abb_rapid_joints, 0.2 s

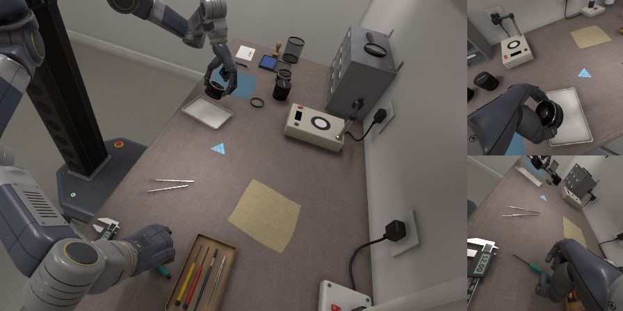R joints 56 82 -70 36 106 -94 -88, 543 -456 28, 0 0 -100, 39 92 0, 13, tips 18 27 106, 17 67 108, 7 43 74, -10 40 66, -21 39 59. L joints 38 63 -55 105 60 -99 56, 475 107 87, -23 -35 -91, -97 1 24, 55, tips 16 -14 125, 24 -84 125, 6 -84 125, -10 -43 55, -22 -42 51. Torso joints 436. Camera 685 -605 596, -8 65 -75, 94 30 16
T_ROB_R: MoveAbsJ [56.3,81.7,-70.1,35.6,106.2,-93.7,-87.7], vmax, fine, tool0;
T_ROB_R: g_MoveTo 12.9;
T_ROB_R: Set_thumb [17.6,27.1,106.1];
T_ROB_R: Set_index [17.5,66.7,107.9];
T_ROB_R: Set_middle [6.6,43.4,73.9];
T_ROB_R: Set_ring [-10.1,40.3,65.7];
T_ROB_R: Set_little [-21.1,39.5,59.4];
T_ROB_L: MoveAbsJ [38.3,62.5,-54.7,105.4,59.5,-99.4,55.8], vmax, fine, tool0;
T_ROB_L: g_MoveTo 54.8;
T_ROB_L: Set_thumb [15.7,-14.3,124.6];
T_ROB_L: Set_index [23.8,-83.7,125.5];
T_ROB_L: Set_middle [5.7,-84.4,125.1];
T_ROB_L: Set_ring [-10.0,-43.3,55.4];
T_ROB_L: Set_little [-21.9,-41.8,50.7];
Set_torso [435.6];

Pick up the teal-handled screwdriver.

T_ROB_R: MoveAbsJ [55.2,80.8,-72.2,33.5,107.1,-92.3,-90.7], vmax, fine, tool0;
T_ROB_R: Set_thumb [17.6,27.8,105.7];
T_ROB_R: Set_index [17.4,66.6,107.9];
T_ROB_R: Set_middle [6.6,43.4,73.5];
T_ROB_R: Set_ring [-10.1,40.2,65.4];
T_ROB_R: Set_little [-20.7,39.5,59.5];
T_ROB_L: g_MoveTo 40.3;
T_ROB_L: Set_thumb [19.3,-55.4,111.6];
T_ROB_L: Set_index [21.9,-61.5,121.4];
T_ROB_L: Set_middle [5.8,-62.4,120.0];
T_ROB_L: Set_ring [-10.2,-43.6,55.2];
T_ROB_L: Set_little [-21.5,-41.8,50.7];
